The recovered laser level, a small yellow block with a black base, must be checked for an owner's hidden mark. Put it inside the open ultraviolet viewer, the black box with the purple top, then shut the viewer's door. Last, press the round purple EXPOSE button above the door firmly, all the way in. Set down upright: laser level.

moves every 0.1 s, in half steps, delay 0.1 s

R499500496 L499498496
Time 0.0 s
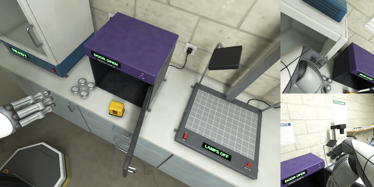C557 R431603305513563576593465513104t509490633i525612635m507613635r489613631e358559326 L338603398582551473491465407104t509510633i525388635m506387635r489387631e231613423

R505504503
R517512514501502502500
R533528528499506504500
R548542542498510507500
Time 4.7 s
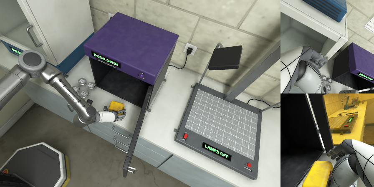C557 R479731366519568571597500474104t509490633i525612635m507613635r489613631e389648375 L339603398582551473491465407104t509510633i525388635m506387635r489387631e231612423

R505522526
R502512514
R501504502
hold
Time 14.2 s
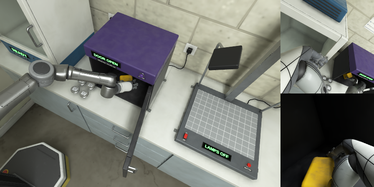C557 R496733421499567574600499502099t509491632i526605637m507607636r490609631e396660371 L338603398582551473491465407104t509510633i525388635m506387635r489387631e232613422

R502476437i499500500
R500464416e502472501
R495456406500502500500i500502499
R490452401500506500500t500502501i501504499
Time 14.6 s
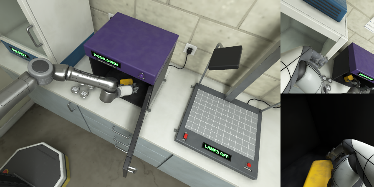C557 R496729409499567574600499501093t510496634i524603637m507607636r490609631e396656372 L339603398581551473491465407104t509510633i525388635m506387635r489387631e232613422

R481448406499514502500t499495500i501507498m499504500r499503500
R470448411499520502500t499493499i501508498m499505499r499504500e468450512
R465448416498522501500i500506498e466452512
R469454422498522501500t500497499i500505498e469458509
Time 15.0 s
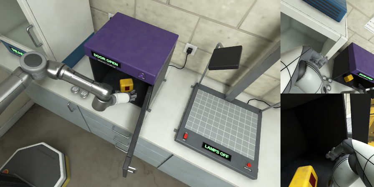C557 R493718389507568573600500491099t509493634i525607636m507611636r489612632e391648374 L339603398581551473491465407104t509510633i525388635m506387635r489387631e232614422

R476464438499516502500i500503499m500501500
R483478457499510502500
R491488478498506501500t500499500
R498496492500502500500
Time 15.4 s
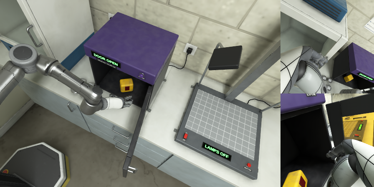C557 R488710376516568571598500479104t509491633i525610636m506613635r489613632e386640376 L338603398582551473491465407104t509510633i525388635m506387635r489387631e231613422

hold
hold
Ri500503499
Rt501511503i501510496m500503500r500501500
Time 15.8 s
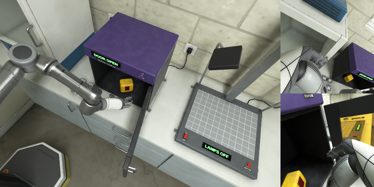C557 R488710375516568571598500478104t509490633i525610636m506613635r489613632e385640376 L339603398582551473491465407104t509510633i525388635m506387635r489387631e232613422

Rt508549504i502522490m500518497r499509497
Rt515584490i503537476m499533490r497518493
Rt518595468i503534474m498542480r494532483
Ri502520483m498528483r494532479
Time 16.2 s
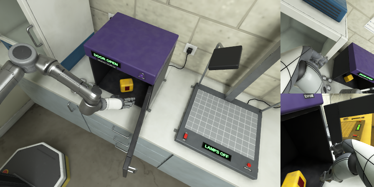C557 R488710375516568571598500478069t519555634i527640620m506640629r487627626e385640376 L338603398582551473491465407104t509510633i525388635m506387635r489387631e232613422

Ri501508492m499513490
Rt502509491i500504496m500508492r498505495
Rt500499500i496492507m500497502r500497503
Rt498489499i490460526m499452522r501476515
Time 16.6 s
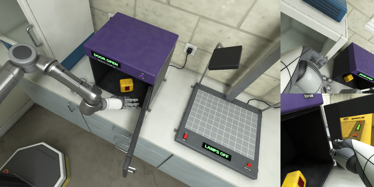C557 R488710375516568571598500478041t529601605i528652608m505663613r481652609e385640376 L338603398582551473491465407104t509510633i525388635m506387635r489387631e232613422

Rt496471494i491425528m500402507r504422514
Rt494453485i495421513m502399464r507399475
Rt496463482i500448501m503440450r506425447
Rt499484482i501475497r504472452
